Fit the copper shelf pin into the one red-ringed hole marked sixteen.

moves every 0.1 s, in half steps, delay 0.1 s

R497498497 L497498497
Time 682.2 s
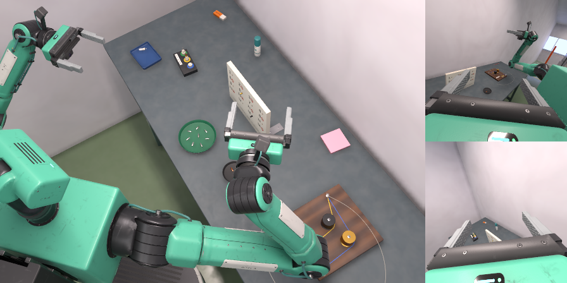C560 R512701385519508598598501481110e537781320 L397728456591507458459492409110e285787448

R497494497 L497496497
R497486497e500488500 L499486499e503488500
R497474497e499478501 L497474500e503476500
R497462497e499466501 L496462498e501464499
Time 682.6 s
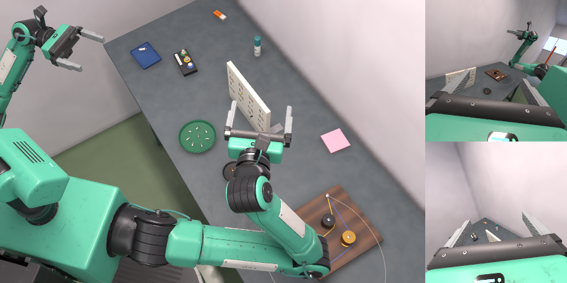C560 R512699385519508598598501481110e537779320 L397726456591507458459492409110e285786448

R496454498e500456500 L497454497e501456501
R496444498e503444494 L497444497e504450504
R497446497e503448494 L497448497e503454503
R497450497e502452496 L497450497e503454503
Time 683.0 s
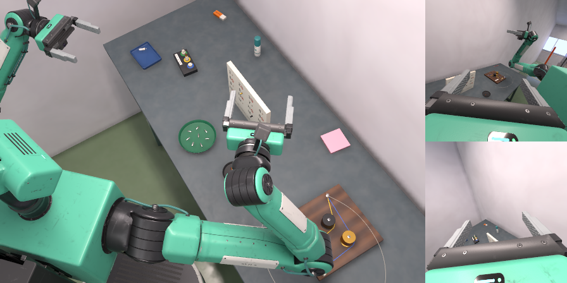C560 R512688385519508598598501481110e537770320 L397716456591507458459492409110e285776449

R499458499e500460500 L497458500e500460500
R499458499e500462500 L497460500e503462500
R496456498e500460500 L497458497e503460500
R496454498e500458500 L497454497e503458500
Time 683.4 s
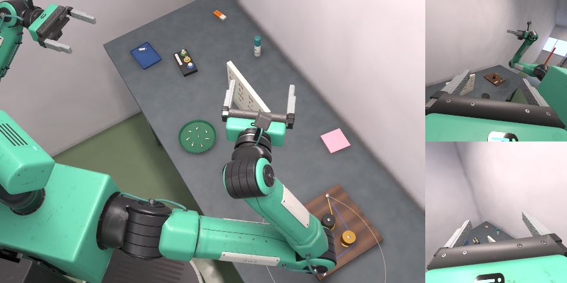C560 R512679385519508598598501481110e538760319 L397707456591507458459492409110e286767449

R497456497e499460501 L497456497e500458500
R497458497e499462501 L497458497e500458500
R497456497e500460500 L497458497e500458500
R497456497e500458500 L496456498e503460500
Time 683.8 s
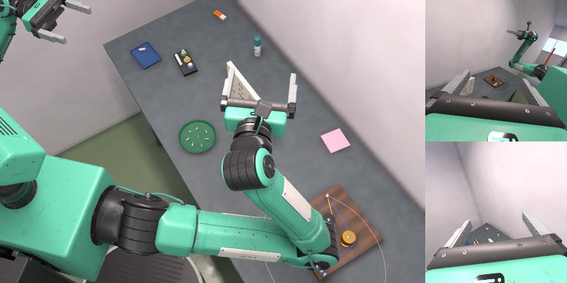C560 R512670385519508598598501481110e538751319 L397698456591507458459492409110e285757449

R497456497e500458500 L496456498e503458500
R496456498e500460500 L497456497e503458500
R496458498e500462503 L497458497e501460499
R497466497e496472507 L497466497e500464497
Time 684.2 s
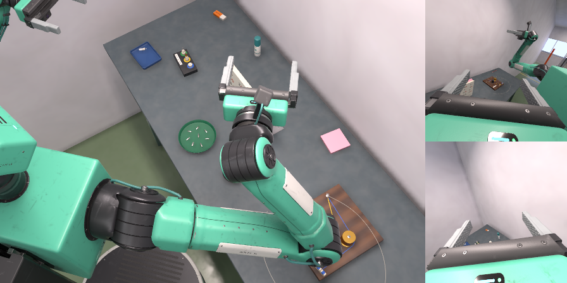C560 R512661385519508598598501481110e538741319 L397688456591507458459492409110e285748449

R497478497e496484507 L497478500e499476496
hold
R496496498
hold
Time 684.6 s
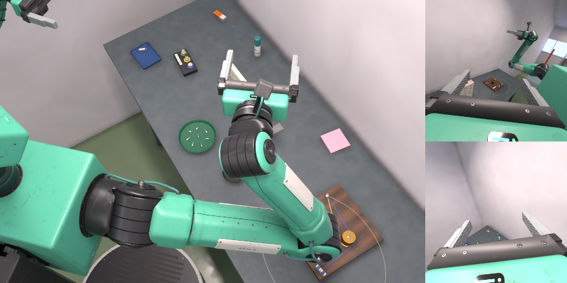C560 R512657385519508598598501481110e537737320 L397685456591507458459492409110e285743448

hold
hold
hold
R496500504499498499500
R489508521495492494500
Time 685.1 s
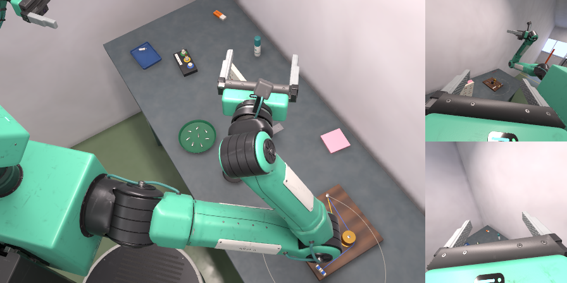C560 R512657385519508598598501481110e537737320 L397685456591507458459492409110e285743448

R482522542488484490500 L497498497
R472538564484476485500e498500486
R465556582479468484500e498502477
R457576595478460482500e497500476
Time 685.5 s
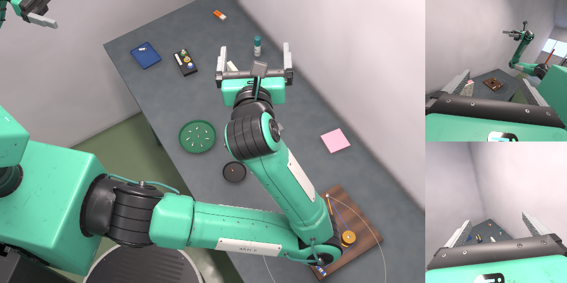C560 R508664397506517598599491495110e537737319 L397685456591507458459492409110e285743448

R453598602478454485500e497502473
R447622604479450489500e497502470
R446646600482450495500e495502469
R449666589486454502500e494500470
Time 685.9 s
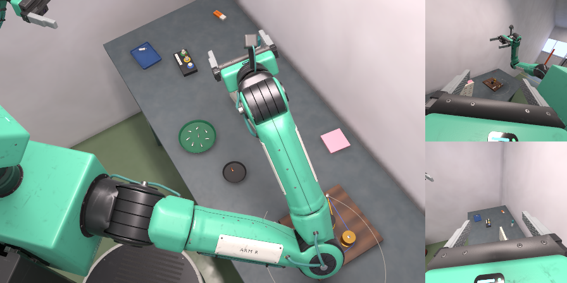C560 R498687420475534591594484531110e536738313 L397685456591507458459492409110e285743448

R455684572488462508500e494498467
R463702554490472512500e495494466
R471718533491482514500e495492469
R484730509491492514500e495490469
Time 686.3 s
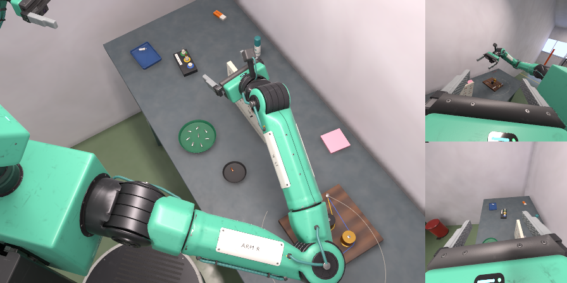C560 R489729435451539578583494555110e535737306 L397685456591507458459492409110e285743448

R495730483488502508500e497486470
R503732456486510502500e498484472
R506720434485514495500e498486477
R510708414480516491500e499484479
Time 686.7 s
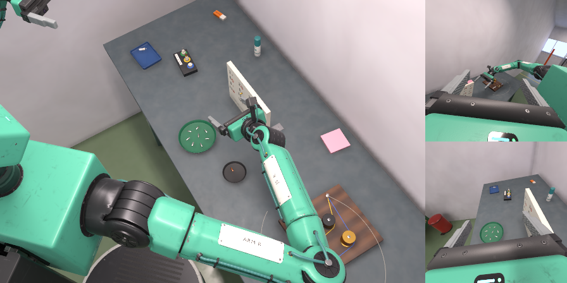C560 R489778430450542576584503554110e534735299 L397685456591507458459492409110e285743448

R513680403479514487500e499484484
R513646403481512485500e500486492
R511616410484508485500e503484494
R508580430488506490500e503488500
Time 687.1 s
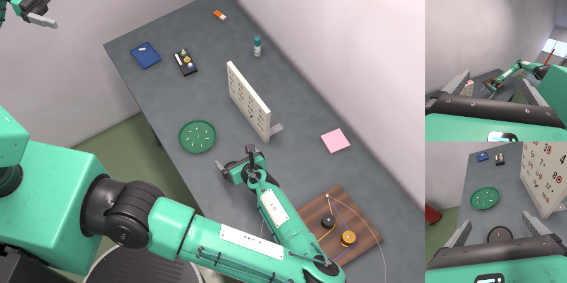C560 R491815410462556573589502545110e533733294 L397685456591507458459492409110e285743448

R504546455492504494500e503490503
R502518479496502496500e504492504
hold
hold
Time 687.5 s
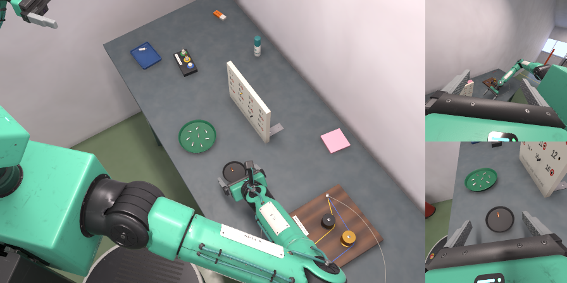C560 R492824402466561571590500543110e533732293 L397685456591507458459492409110e285743448

hold
hold
hold
R499496496
R497494494
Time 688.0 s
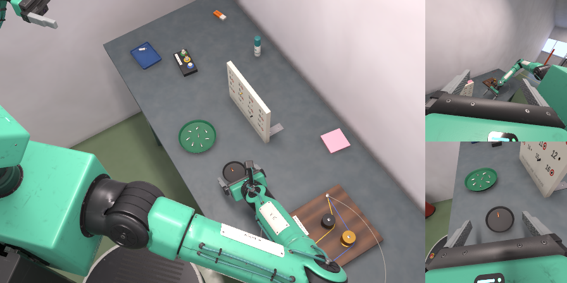C560 R492824402466562571590500543110e533732294 L397685456591507458459492409110e285743448

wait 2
R499498499
hold
R497500500500500500460
R496506507500498500460
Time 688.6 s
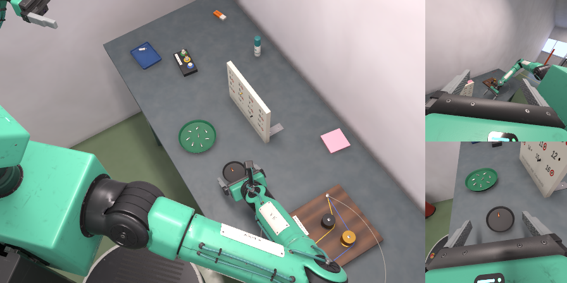C560 R492823402466562571590500543110e533731294 L397685456591507458459492409110e285743448

R494514514500498500460
R492520518500500500460
R492524518500500500460
R492526518500500500460
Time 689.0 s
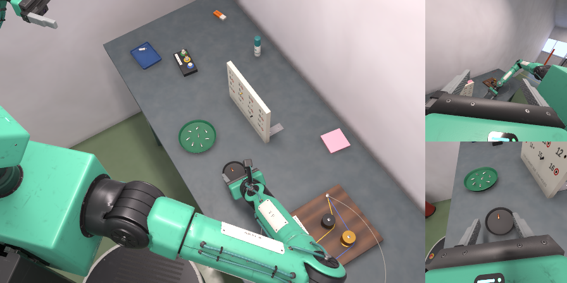C560 R491826405466562571590500543066e533734297 L397685456591507458459492409110e285743448

R492526518500498500471
R492524515
R494520511
R496516507
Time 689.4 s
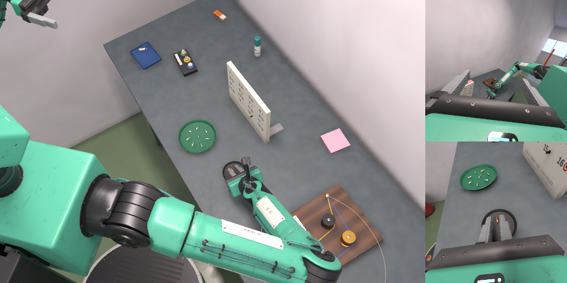C560 R489832409465561571590501544016e533741302 L397685456591507458459492409110e285743448

R494512505
R497508503
R499506501
R499502499
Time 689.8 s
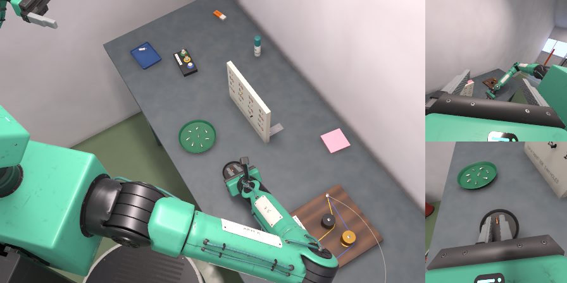C560 R489836411465561571590500544016e532744303 L397685456591507458459492409110e285743448

hold
hold
R499498499500500500492
hold
hold
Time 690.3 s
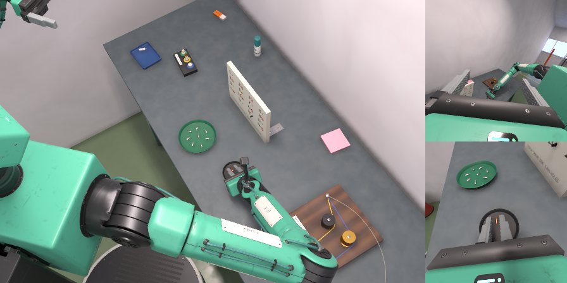C560 R489836411465561571590500544016e532744304 L397685456591507458459492409110e285743448

hold
R500498497501500499495
hold
R499498499500500500500
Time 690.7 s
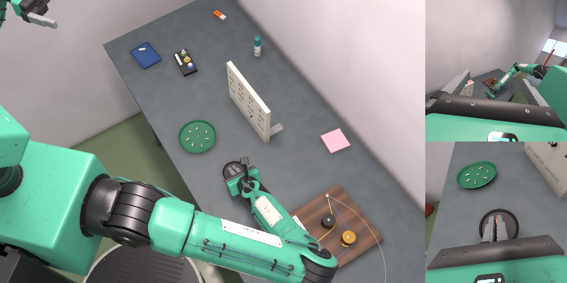C560 R489836411465561571590500544004e532744303 L397685456591507458459492409110e285743448

hold
hold
hold
R499496499500504500500
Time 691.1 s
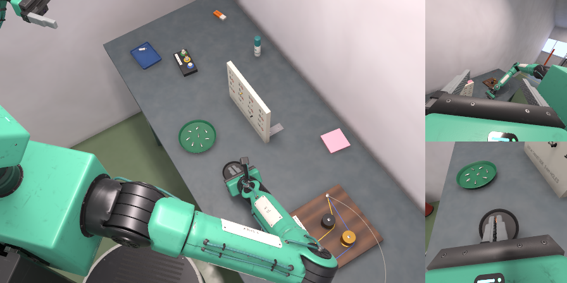C560 R489836411465561571590500544004e532744304 L397685456591507458459492409110e285743448

R499492499500508500500
R500486500501514499500
R499482501503520500500
R503476503504526499500
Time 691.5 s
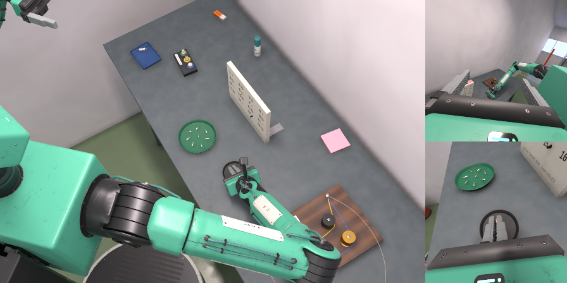C560 R489835411470561573592500539004e534740307 L397685456591507458459492409110e285743448

R505476506503532497500
R510476510501534499500
R509478513503534500500
R511480517504534499500
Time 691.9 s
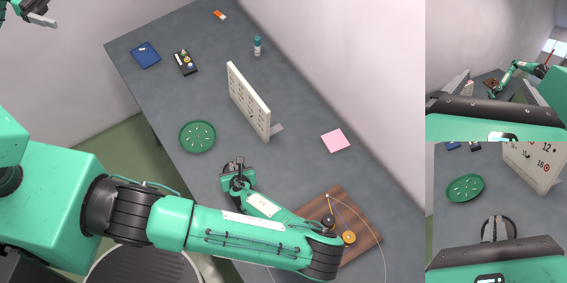C560 R490830413487560579599499517004e536736311 L397685456591507458459492409110e285743448

R512480519503536497500
R515482522503536497500
R516482523504534499500e494524525
R518484525504534499500
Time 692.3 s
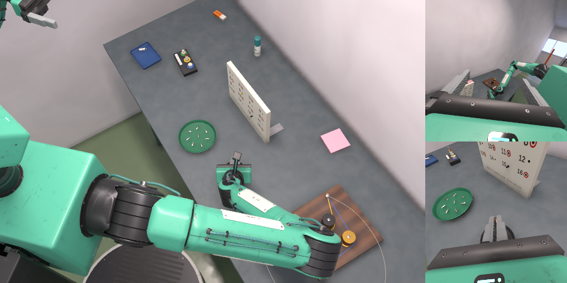C560 R493826417509558581600497491004e535741313 L397685456591507458459492409110e285743448

R519486526504534499500
R520486528504536499500
R522486526503536500500
R522488526501536499500
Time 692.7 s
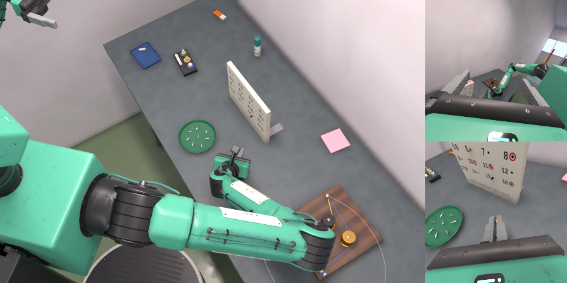C560 R498823423530555578594497466004e533747319 L397685456591507458459492409110e285743448

R522490526503534497500
R523492528504534499500
R522492526504534499500
R522492523503534497500
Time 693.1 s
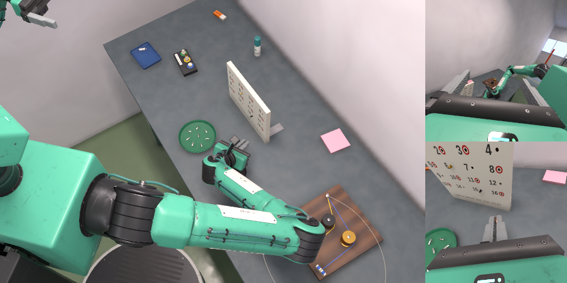C560 R503821430549553569582498443004e530755325 L397685456591507458459492409110e285743448

R523494522503536497500
R523494522504536499500
R521496519504534499500
R518496513503528500500
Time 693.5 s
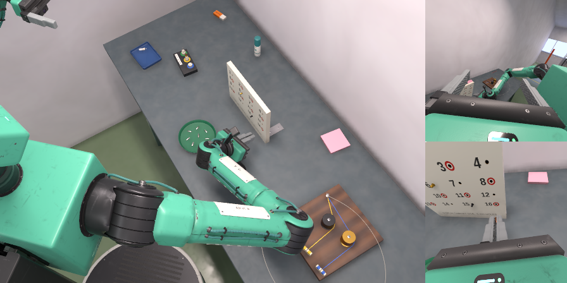C560 R509820435566551555564499423004e524764334 L397685456591507458459492409110e285743448

R514498509503524500500
R511496506501516499500
R507498502501510499500
R503498500500506500500
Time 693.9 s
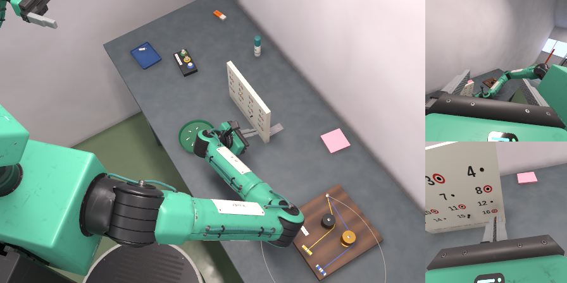C560 R512820438575550543549500413004e520768339 L397685456591507458459492409110e285743448

R499498499500502500500
R499498499
hold
hold
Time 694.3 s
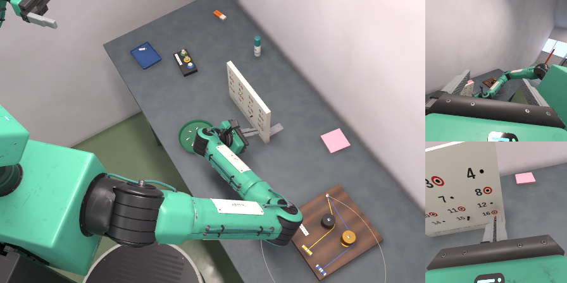C560 R512820438576550541547500412004e519769340 L397685456591507458459492409110e285743448

hold
R488498490499500501500
R475498479
R463500463498500504500
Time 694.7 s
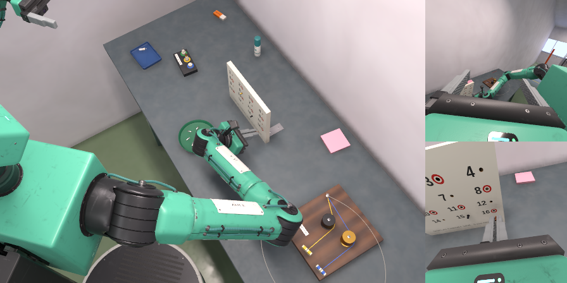C560 R511820437576551541547500412004e519769340 L397685456591507458459492409110e285743448

R454504450497500506500
R451510436497500506500
R450516429497500506500
R454522428496498507500
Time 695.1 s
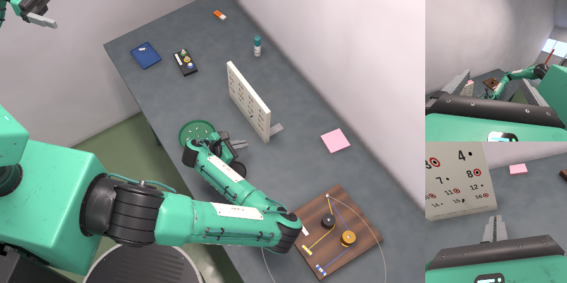C560 R501822425574554540548500412004e519771335 L396685456591507458459492409110e285743448

R458528432496500507500
R469532444497500506500e498506480
R475536455497500506500
R484534471497500506500
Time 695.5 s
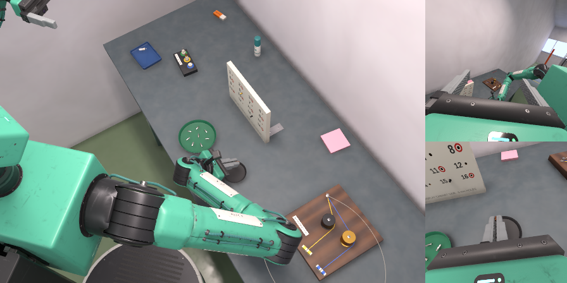C560 R493829412571559539548500412004e518772329 L396685456591507458459492409110e285743448

R491532481
R496524490497500503500
R497514494
R499506499
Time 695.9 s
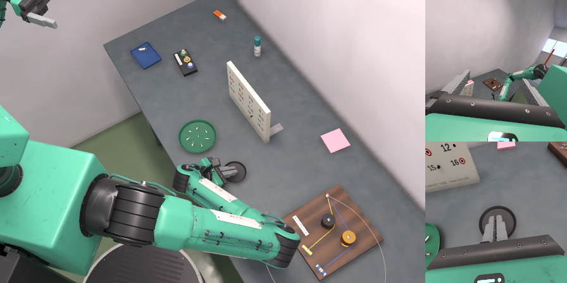C560 R491835409569561538548499412004e517774327 L397685456591507458459492409110e285743448

R499502499501498501510
R499498499501498501506
R499498499500500500500
hold
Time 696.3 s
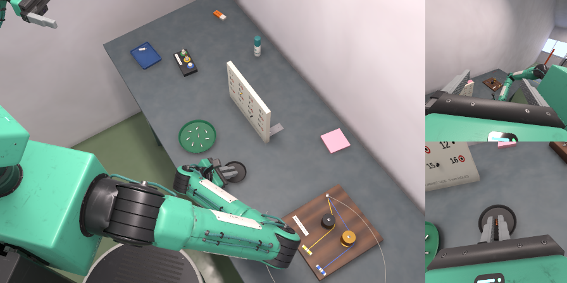C560 R491836409568562539549500413010e517773326 L397685456591507458459492409110e285743448

R499498499500500500505
hold
hold
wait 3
R497498497500498500500
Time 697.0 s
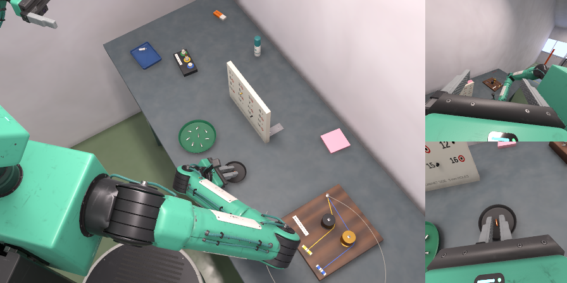C560 R491836409569562538549500413015e517774326 L397685456591507458459492409110e285743448

R496500496500496500500
R496500496500496500500
R497500497501496499500
hold
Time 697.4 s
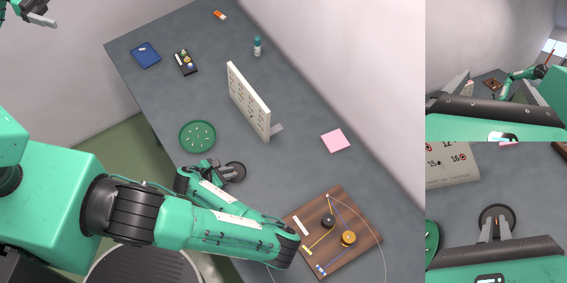C560 R490836409568562540551500414015e517773326 L397685456591507458459492409110e285743448

hold
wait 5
R499500499500500500493
hold
hold
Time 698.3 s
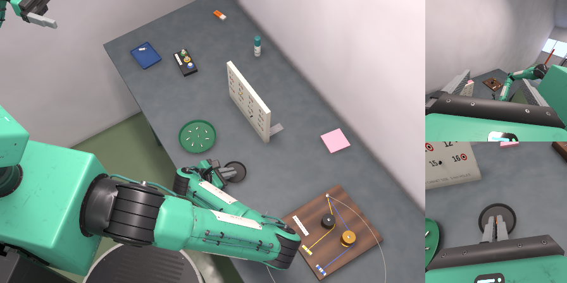C560 R490836409568561541552500414005e517773326 L397685456591507458459492409110e285743448

hold
R500500497500500500495
hold
hold
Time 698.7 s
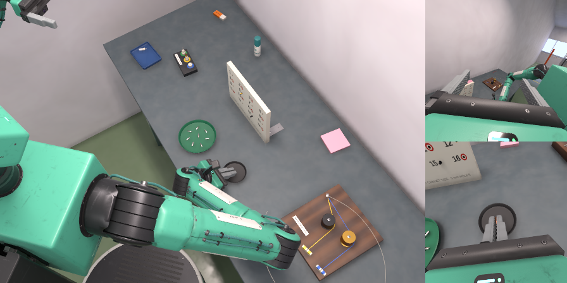C560 R490836409568561541552500414004e517773326 L396685456591507458459492409110e285743448

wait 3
R500490500
R503478503
R508466512503502497500
R513458523503502494500
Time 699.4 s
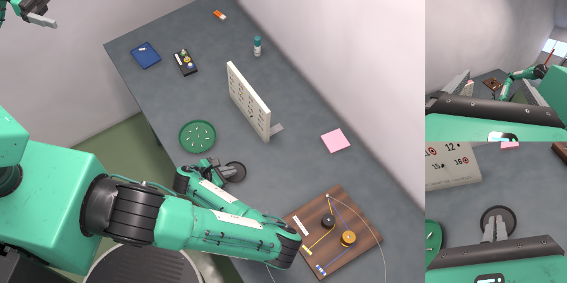C560 R491833409568561541552500414004e518773326 L397685456591507458459492409110e285743448

R521456543503502494500
R531458556503502494500
R538466563504502493500
R543472567504500493500
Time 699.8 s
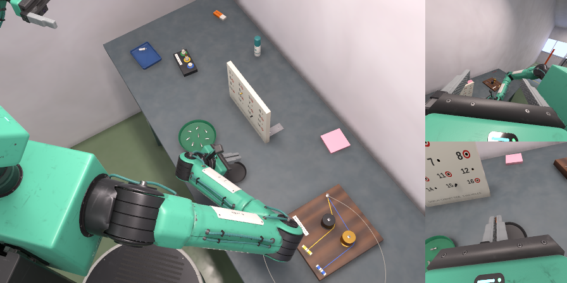C560 R496824419571557541550500413004e519771330 L397685456591507458459492409110e285743448

R546478567503500494500
R547484562503502494500
R544488552503502494500
R537492539503500494500
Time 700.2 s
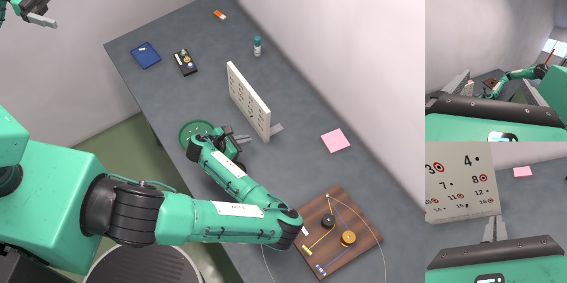C560 R507821434574553541549499413004e519770337 L397685456591507458459492409110e285743448

R528496524503500497500
R519496512
R510496505501500499500
R503498500
